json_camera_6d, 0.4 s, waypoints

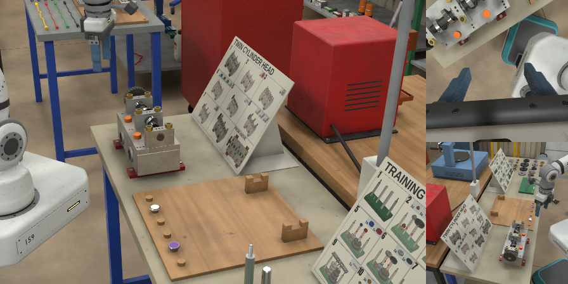R -286 -209 1608, -2 89 46, -11 46 -88, 80. Base. Camera 871, 2 -89 -46
{"arm": {"position": [-0.286, -0.209, 1.608], "rotation": [0.994, 0.065, -0.090, -0.110, 0.460, -0.881], "gripper": 0.080}, "base": [0.000, 0.000, 0.000]}

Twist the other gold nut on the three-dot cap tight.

{"arm": {"position": [-0.291, -0.211, 1.609], "rotation": [0.997, 0.050, -0.055, -0.072, 0.462, -0.884], "gripper": 0.080}, "base": [0.000, 0.000, 0.000]}
